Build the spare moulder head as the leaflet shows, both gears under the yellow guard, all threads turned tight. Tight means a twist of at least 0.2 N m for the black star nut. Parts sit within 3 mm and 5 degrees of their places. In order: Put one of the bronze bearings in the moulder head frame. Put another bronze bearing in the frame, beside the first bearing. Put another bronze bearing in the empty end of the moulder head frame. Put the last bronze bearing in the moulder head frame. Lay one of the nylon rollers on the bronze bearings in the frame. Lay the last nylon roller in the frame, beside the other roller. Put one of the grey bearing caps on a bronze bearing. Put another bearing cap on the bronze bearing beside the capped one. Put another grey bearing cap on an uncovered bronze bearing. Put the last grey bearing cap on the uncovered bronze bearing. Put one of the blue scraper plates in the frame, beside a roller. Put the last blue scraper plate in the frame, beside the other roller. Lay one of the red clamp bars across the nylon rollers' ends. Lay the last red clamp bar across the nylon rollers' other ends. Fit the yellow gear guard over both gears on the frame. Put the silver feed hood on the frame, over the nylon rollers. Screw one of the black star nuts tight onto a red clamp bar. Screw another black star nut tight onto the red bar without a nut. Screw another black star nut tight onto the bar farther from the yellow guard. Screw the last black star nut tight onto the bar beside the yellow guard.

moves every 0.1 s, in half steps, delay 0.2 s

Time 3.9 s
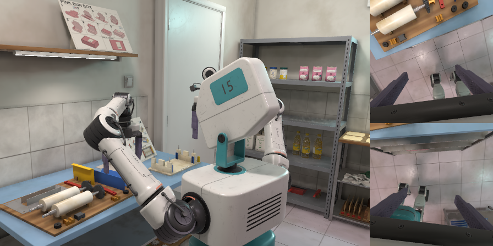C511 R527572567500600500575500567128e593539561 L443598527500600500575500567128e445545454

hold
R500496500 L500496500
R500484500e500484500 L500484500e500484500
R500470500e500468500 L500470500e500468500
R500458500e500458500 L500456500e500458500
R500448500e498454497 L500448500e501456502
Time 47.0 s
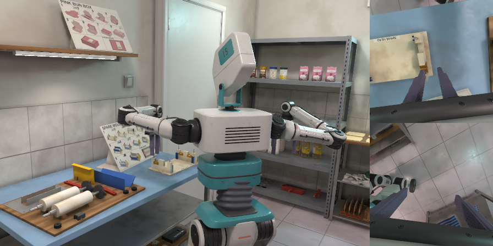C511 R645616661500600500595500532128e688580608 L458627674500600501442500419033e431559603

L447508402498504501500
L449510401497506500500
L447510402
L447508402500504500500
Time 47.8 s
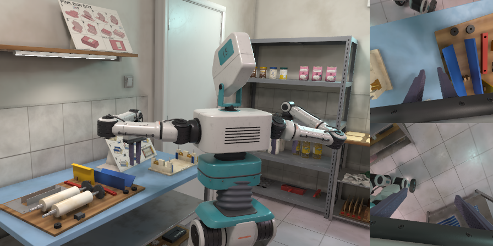C511 R645616661500600500595500532128e688581608 L435630632500600501436501423033e421565558

L443508405498506501500
L441508407498506501500e537524414
L441508407500506500500e540526421
L442508408e540522434
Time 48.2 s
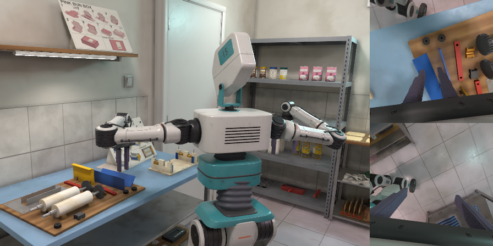C511 R645616661500600500595500532128e688581608 L423632611500600501433500426033e426569536

L442508411497504500500e537516444
L453506425498506501500
L465506444
L480502470
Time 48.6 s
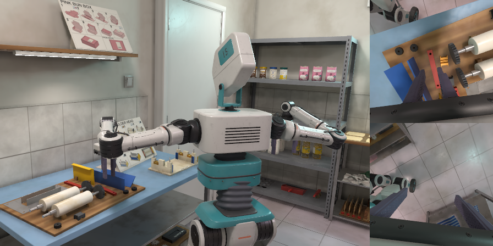C511 R645616661500600500595500532128e688581608 L411634591501600501430501428033e435574520

L493500490
hold
hold
hold
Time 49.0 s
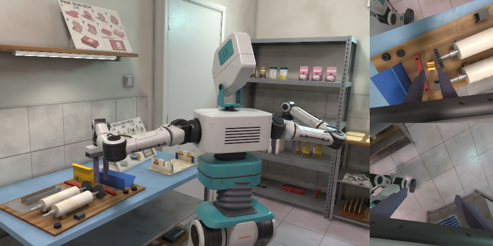C511 R645616661500600500595500532128e688581608 L406634584500600501429500430033e438574516

L501500502500516500513
L501500502500534500500
L500500500500552500500
L500500500500562500500e500502500
L500500500500568500500
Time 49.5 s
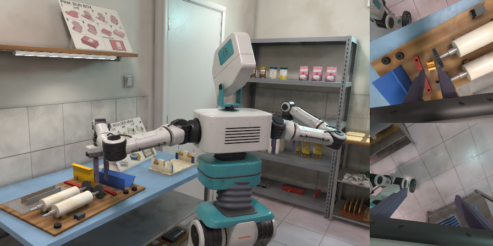C511 R645616661500600500595500532128e688581608 L406634584500600500421500439033e438574516

L500500500500570500500
L500500500500570500500e500500500
L500500500500570500500
L500502500500570500500
